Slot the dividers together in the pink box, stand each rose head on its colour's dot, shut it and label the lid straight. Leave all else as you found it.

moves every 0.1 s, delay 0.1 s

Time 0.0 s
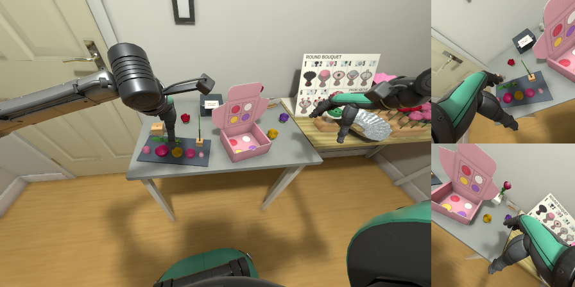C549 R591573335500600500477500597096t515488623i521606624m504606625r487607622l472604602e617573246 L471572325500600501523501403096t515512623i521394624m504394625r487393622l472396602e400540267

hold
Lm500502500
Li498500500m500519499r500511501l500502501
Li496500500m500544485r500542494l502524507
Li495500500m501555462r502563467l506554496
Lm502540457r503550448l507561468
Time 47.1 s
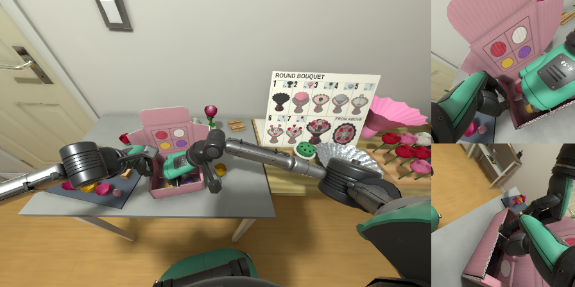C549 R472615309488598518403492475000t515541624i524553625m507553625r490543556l478542551e582578291 L451602310514599502521499402000t516465623i516444624m506456574r490460566l478461559e380553234

Rt500499500i500501500m500501500 L497517498t498516503i497479503
Rt500499500i500501500m500502500 Lt498515502
R499501503t500498499i500502499 Li498483502
R498500505t500498500i500502500m500502500 Li498485502
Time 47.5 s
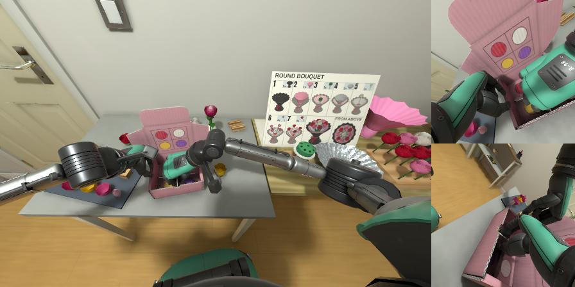C549 R472615309488598518403492475000t515539625i525554626m508555626r490543556l478542551e582578291 L451602310514599502521499402009t516470625i515436625m506456574r490460566l478461559e380553234

R497499507t501494500i500506500m500506500r500498502l500499502 Lt498510501
R497499507m499505500r500497504l500499503 Lt499499500i499496501
R497499507i499503500r500497504l501498506 Lt501490498i501506499m500500498r500499498l501500499
R497499507t500499500r500499506l500500504 Lt501483496i502513497m500500497r500500497l501500497
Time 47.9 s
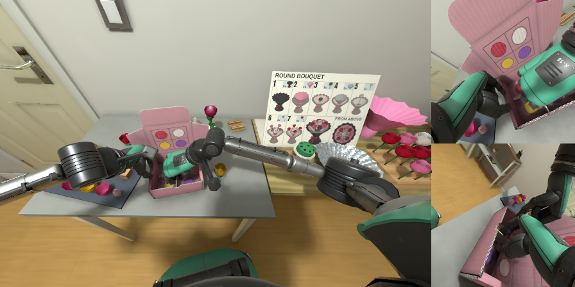C549 R472615311488598517403492475011t515534624i525560625m507560625r490541559l478541553e581578292 L451602310514599502521499402013t515473625i515435625m506456574r490460566l478461559e380552234

R497500507l500500502 Lt502477493i503518494m500500497r500500497
R498500507l500500502 Lt502481494m500500497r500500497l501500497
R499500505r500500502 L500516495t500495498i501507498m500500497r500500497
R499499504r500500502 Lt500500501i500502500m500500497r500500497l501499498
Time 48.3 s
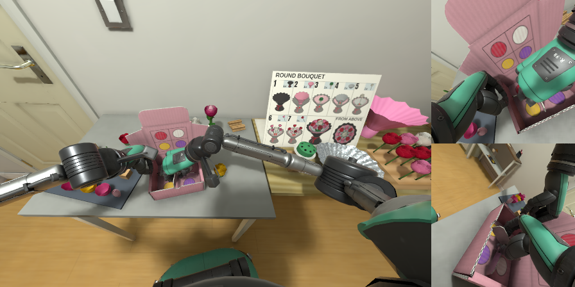C549 R471614312488598517404492475012t516534624i524560625m507561625r490540564l478540557e580577292 L451603310514599503521499402000t517456620i517446621m506456570r490460562l479461556e380553233

Rt498499500l500500501 Lt500501501i500501501m500500497r500500497l500500498
Rm499499500 Lt500503501i500500501m500500497l500500498
Lt499505502i499498502m500500497r500499497l500500498
Rl501500501 Lt499507503i499496503m500500497
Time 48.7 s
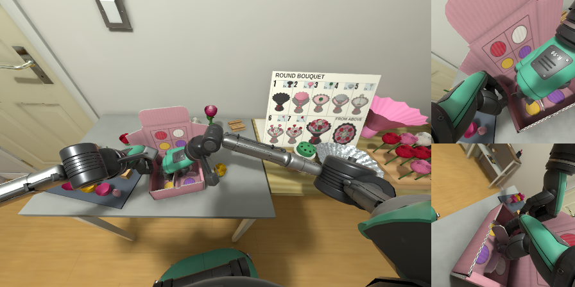C549 R471614313488598517403492475012t516534624i524560625m506561626r490540566l478540558e580577292 L451603310514599503521499402000t516457620i517446622m507456567r490460559l479461553e380553234

R500501504m500499499 Lt499508503i499494503m500500499r500498499l500499500
R499501505 Lt499509503m500500501r499499501l500499501
Rt498499500l500499501 Lt499509503i499493503m500500503r499500503l500500502
R499500502 Lt499509503m500501504l500500503
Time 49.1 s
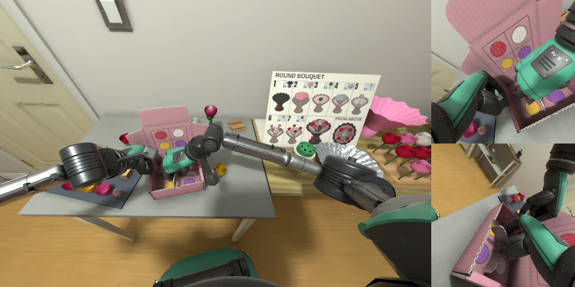C549 R471614313488598517404492475012t516534624i524560625m506561625r490540566l479540559e579577292 L451603310514599503521499402000t516459621i517446622m507456566r490458559l479460553e380553234

R499499498 Li499492503m500501504r500500503
R498497496 Li498492503r500500503l501500502
R498493497t501500500 Lm500500502l501501502
R499490500 Lt498509503m500500502r500501502
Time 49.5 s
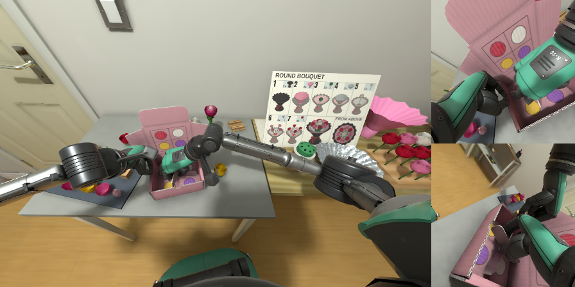C549 R470613312488598518403492475012t514533624i524560625m506560625r490540566l479539560e579577292 L451603310514599502521499402000t516459621i517446622m507457570r490459562l479460556e380553234

R499489502499501499500
R498489505499503497500 Ll500500501
R496490508498505494500 Lt499510503r500500501
R496491510498507492500 Li499491503m500500501
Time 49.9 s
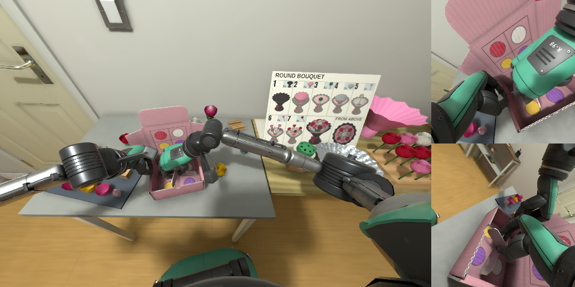C549 R470609313489598517403493477012t515533624i524560625m506560625r490540566l479539560e578576294 L451603310514599502521499402000t516459621i517446622m507457572r490460564l479461558e380553234

R496492510497507491500
R496492509497506492500
R496495508498505494500
R497497505499503496500 Li498491503
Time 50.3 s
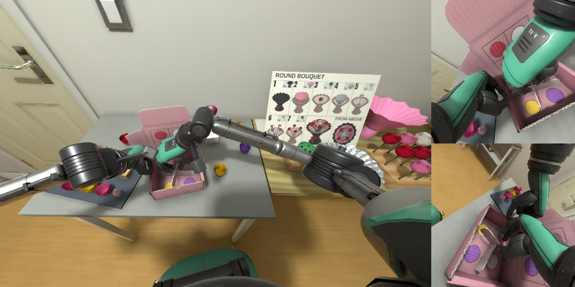C549 R469605316502599514401504486012t515533624i524560625m506560625r490540566l479539560e572573298 L451603310514599502521499402000t517459621i517446622m507457573r490460564l479461558e380553234

hold
hold
hold
hold
hold
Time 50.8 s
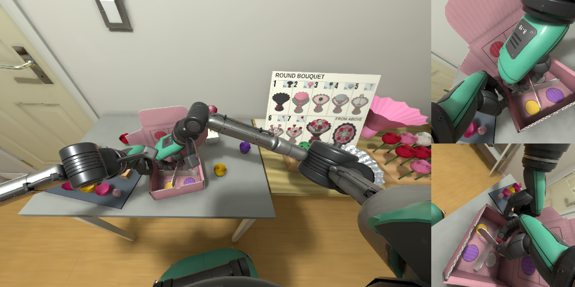C549 R469604317505599513401507489012t515533624i524560625m506560625r490540566l479539560e570572299 L451603310514599502521499402000t516459621i517446622m507457573r490460564l479461558e380553234

R499502503
hold
hold
hold
R500500502500502500500t500504500i500496500m500497500
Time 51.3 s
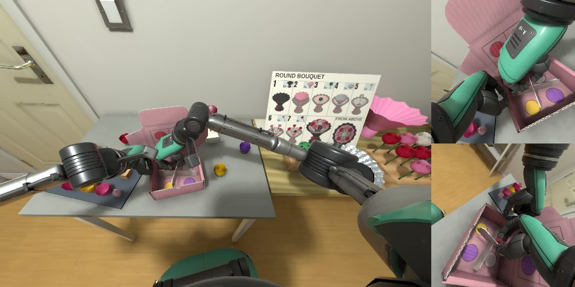C549 R469605317505599513401507488012t515533624i524560625m506560625r490540566l479539560e570572299 L451603310514599502521499402000t516459621i517446622m507457573r490460564l479461558e380553234

R500500502500504500500t500505500i500495500m500496500
R500500503500505500500i500495500
R500501503500504500500t500504500i500495500m500496500
R500503502t500504500i500495500m500496501
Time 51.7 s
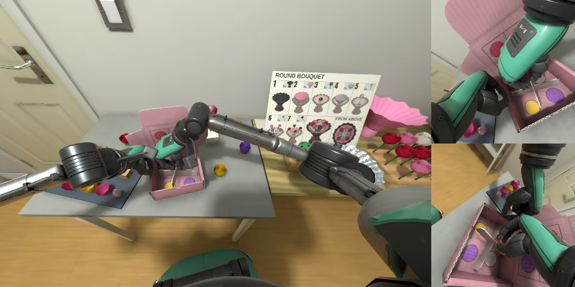C549 R469604318506599513400507494003t515537624i524555626m506556625r490540566l479539560e570573299 L451603310514599502521499402000t516459621i517446622m507457573r490460564l479461558e380553234

R499506501t500504500i500496500m500496501
R499508500500499500500t500503500i500498500m500498500
R499508500500498500500t500505499i499496499m500498499l500500499
R499507501t501509497i498495498m500496498r500500497l501500497
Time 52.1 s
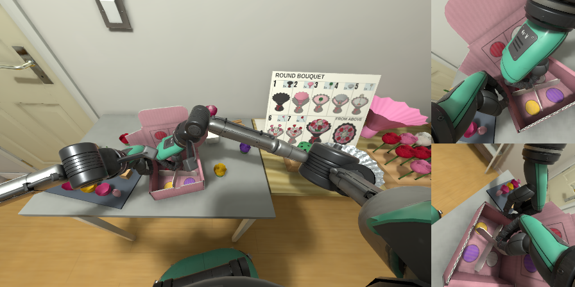C549 R469607318506599513400507494000t515541624i524551626m506552626r490540566l479539560e570573298 L451603310514599502521499402000t516459621i517446622m507457573r490460564l479461558e380553234

R499508501t501508497i499495498
R499509501t501506498r500500497l501500497
R500509501r500500497l500500497
R500507502r500500497
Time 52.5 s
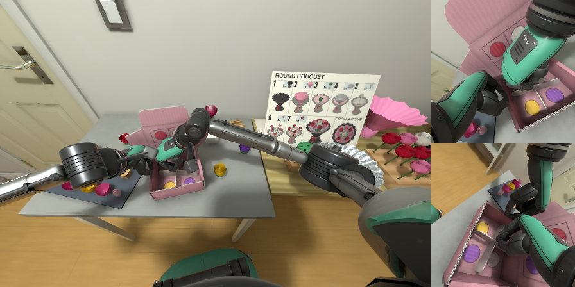C549 R469608318505599513400506493000t514543624i524550625m507552625r490540563l479539556e570574298 L451603310514599502521499402000t516459621i517446622m507457573r490460564l479461558e380553234

Rl500501498
Rr500501498
Rl500501499
Rl500501499
R500507501r499501499
R500510501499499499500
